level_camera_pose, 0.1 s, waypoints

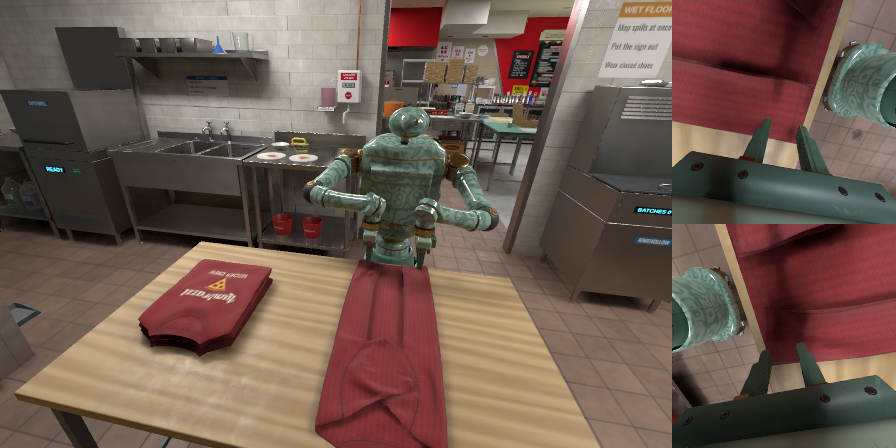R 138 612 989, 1 100 0, -19 0 -98, 35. L 321 616 954, 1 100 0, 19 0 98, 36. Base. Camera 1467, 1 43 90, 100 -2 0
R534653497501600500481500402035 L580654489501600500519500598036 B500500500

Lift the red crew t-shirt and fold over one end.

R534660497501600500483500401035 L580661489501600500519500598036 B500500501
